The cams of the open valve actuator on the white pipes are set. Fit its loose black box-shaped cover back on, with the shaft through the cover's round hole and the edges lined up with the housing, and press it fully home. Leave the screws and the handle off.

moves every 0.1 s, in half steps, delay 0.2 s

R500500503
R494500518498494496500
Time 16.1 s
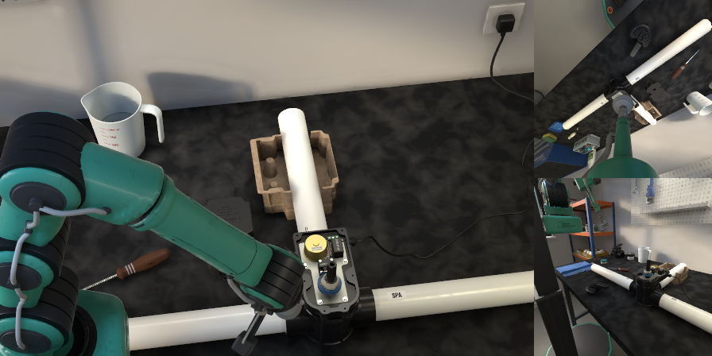C552 R503797422509593537411491544040e437681400

R483502540495486491500
R472506565489474481500
R463510583485464470500
R458516589481456462500
R459520587480452461500
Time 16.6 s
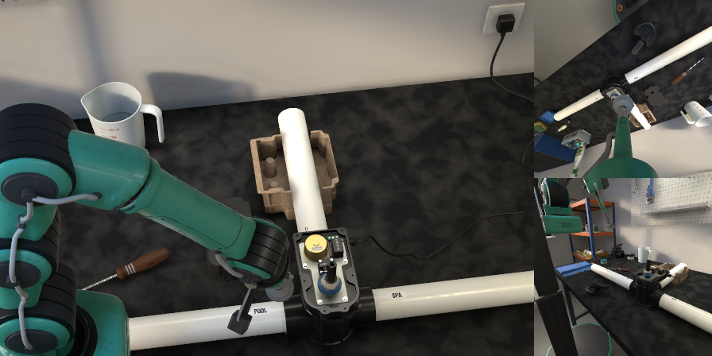C552 R499798433513594532405503530040e433680403

R463522583482450465500e486504517
R469524575484450472500e500508523
R470528571486450479500e512510530
R467532578489442481500
R463538583490436484500
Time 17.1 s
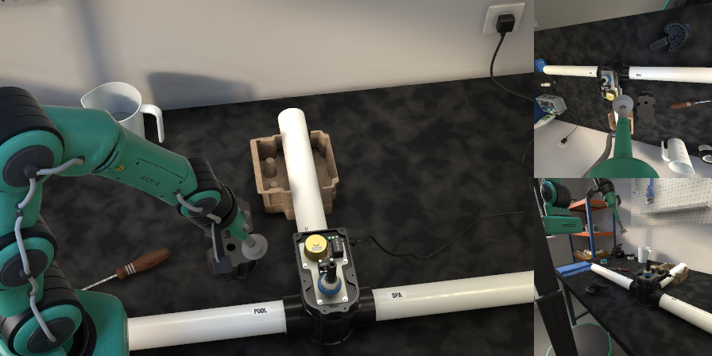C552 R489804456530592525408535482040e427680408

R461544582488436486500
R463548583491436485500
R463556580491434485500
R462564577490434484500
R465572577491436483500
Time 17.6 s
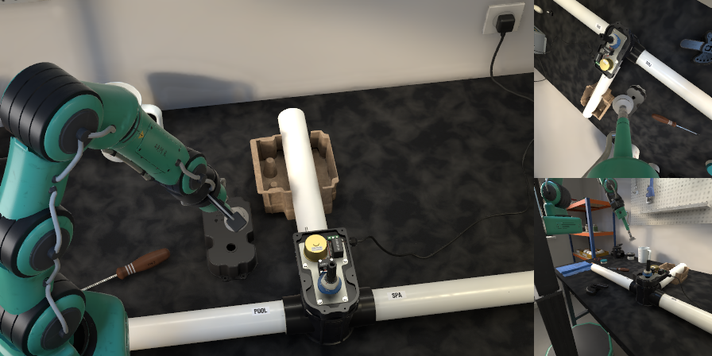C552 R480816478526591532442541430040e435685422

R467580574493436479500
R474590569493440479500
R483594560492446481500
R491586544496460486500
R498574529499474492500
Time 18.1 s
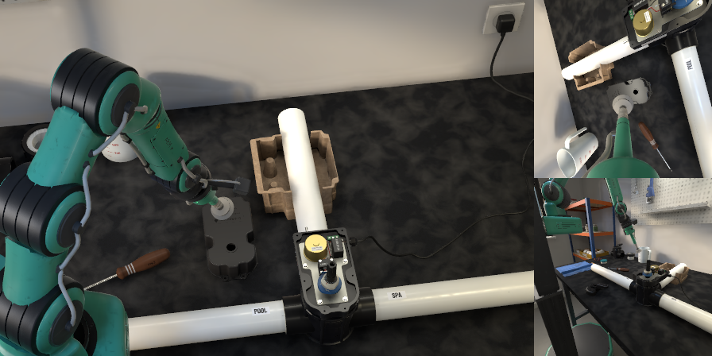C552 R473838498522591536499537407040e442701444

R502552517501488496500
R502534507
R502516501
hold
hold
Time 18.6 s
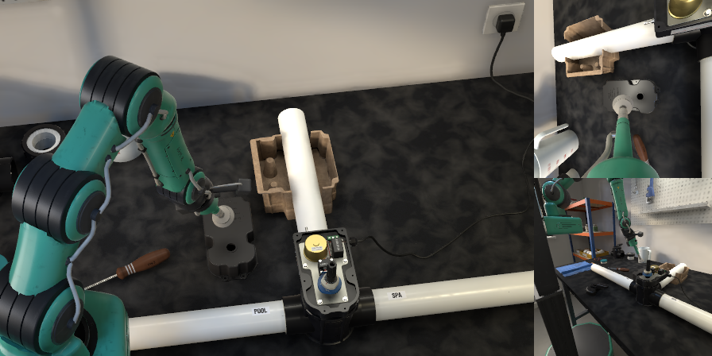C552 R472854505521590538517535408040e447716457

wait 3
R501498498
hold
R501498498
hold
hold
R502514507491500505500
R504530514480500510500
R504538518473500515500
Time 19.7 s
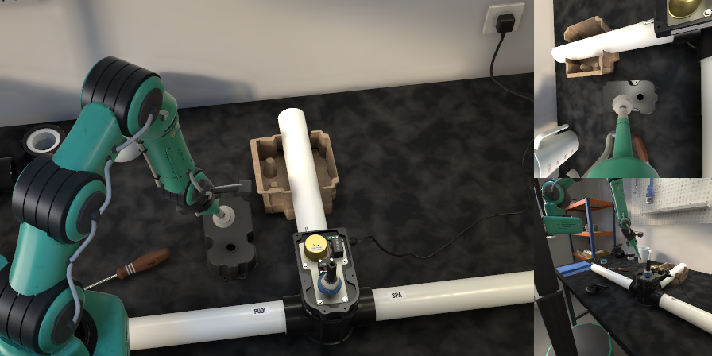C552 R473854505520591537517534408040e447717457

R502540517469500516500
R503540510466500517500
R503540505468500515500
R500540503474500513500
R498536499483500509500
